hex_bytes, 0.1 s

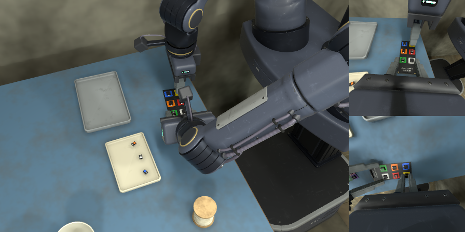R 19 686 623, 0 100 0, -20 0 98, 9. L 20 695 541, -17 57 80, 98 0 20, 42. Camera 1511, 1 79 61, 100 -1 0

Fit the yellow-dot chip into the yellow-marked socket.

806804818800800800FFF8008008008008008009F1
